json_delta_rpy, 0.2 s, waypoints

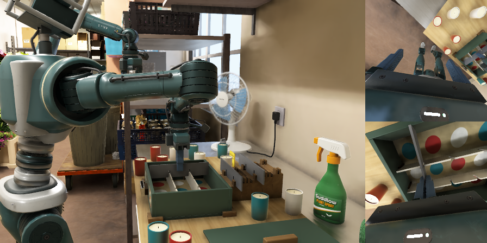R 369 -230 90, 1 0 -100, -46 -89 0, 3. L 395 138 332, 0 0 -100, 0 -100 0, 110. Base. Camera -236 -1016 407, 61 78 -16, 79 -62 1

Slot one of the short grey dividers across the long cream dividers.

{"right": {"position": {"x": 0.0, "y": 0.0, "z": -0.9}, "grip": 0.00}, "left": {"position": {"x": 0.0, "y": 0.1, "z": 0.0}}}
